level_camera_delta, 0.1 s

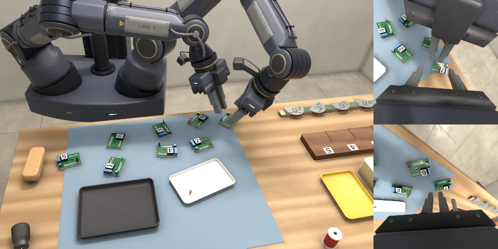R 114 572 717, 37 91 -20, 62 -8 78, 13. L 153 573 700, -40 87 29, 40 -12 91, 66. Camera 636, 2 67 75, 100 -4 0

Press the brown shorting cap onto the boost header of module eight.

R484485493509515492500 L483484463512473482460
